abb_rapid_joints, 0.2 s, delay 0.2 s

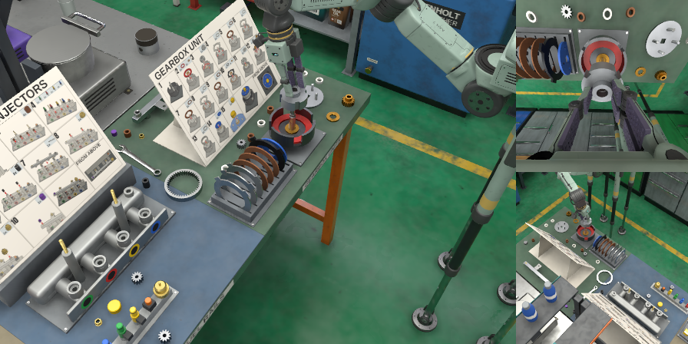R joints 6 120 -89 65 131 -110 -114, 664 297 209, -26 0 -97, 1 -100 0, 32. Torso joints 608. Base. Camera 160 1255 1143, 35 -54 -77, -85 -53 -1
MoveAbsJ [5.6,120.0,-88.8,64.6,131.1,-110.0,-114.1], vmax, fine, tool0;
g_MoveTo 32.4;
Set_torso [608.5];
Set_base [0.0,0.0,0.0];

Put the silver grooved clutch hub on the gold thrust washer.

MoveAbsJ [7.0,118.2,-88.5,67.6,130.0,-108.0,-113.3], vmax, fine, tool0;
g_MoveTo 0.0;
Set_base [0.2,-0.2,0.0];
